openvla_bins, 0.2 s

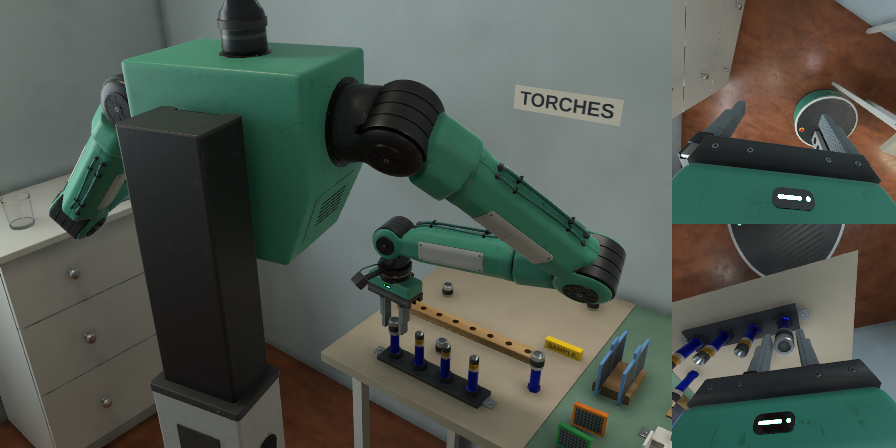R 126 214 1348, 4 90 44, -71 -29 64, 35. L -367 -76 1705, 4 90 44, 89 17 -42, 110. Base. Camera 1661, -4 -90 -44

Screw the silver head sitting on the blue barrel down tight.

129 128 128 128 125 126 48 128 128 128 128 128 128 255 128 128 128
